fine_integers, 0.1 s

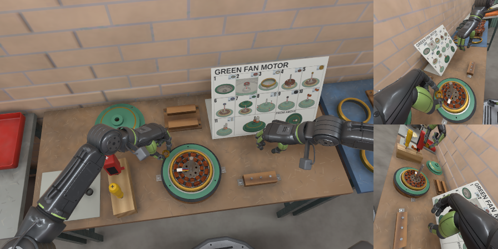R 447 -134 965, -1 -1 -100, 58 81 -1, 24, tips 15 27 125, 24 67 125, 6 66 126, -10 40 66, -21 39 59. L 457 198 1016, -25 -28 -93, -74 67 -1, 9, tips 16 -28 125, 16 -61 125, 7 -44 66, -10 -42 58, -21 -41 53. Base. Camera 139 171 1799, 45 -6 -89, -13 -99 0
44680,-13414,96500,-9548,-29878,156,2430,1497,2715,12477,2358,6679,12542,607,6610,12559,-1002,4000,6582,-2112,3862,5940,45686,19774,101622,11327,-25408,2299,894,1633,-2842,12455,1563,-6081,12547,680,-4390,6563,-964,-4203,5834,-2128,-4089,5295,0,0,0

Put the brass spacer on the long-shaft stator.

44680,-13458,96497,-9550,-29880,156,2472,1527,2705,12489,2360,6671,12539,613,6639,12600,-1010,3993,6592,-2086,3874,5905,46618,15611,100121,11388,-25344,2437,0,1632,-3841,12255,1662,-5129,12251,671,-4387,6589,-1016,-4255,5765,-2095,-4091,5295,-2,0,-2
